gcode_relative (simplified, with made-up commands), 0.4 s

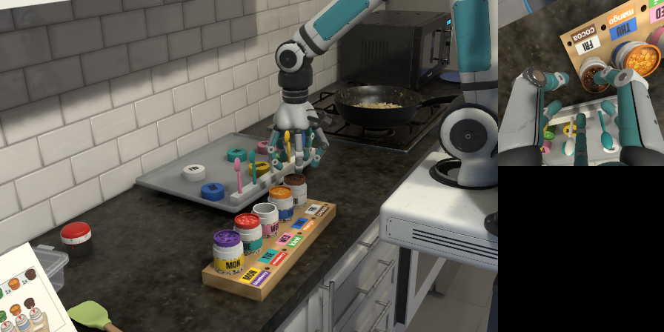R 435 44 126, -1 0 -100, 96 30 -1, 68, tips 0 -42 147, 42 -13 147, 25 34 147, -24 33 147, -39 -12 147. Base. Camera -153 1090 616, 53 -76 -38, -83 -56 -4

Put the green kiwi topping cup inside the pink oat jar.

G91 G1 X45.7 Y-91.7 Z34.3 A-0.1 B1.1 C1.5 S73.9
M100 (index) -2.1 0.9 0.0
M100 (middle) -0.6 -1.2 -0.5
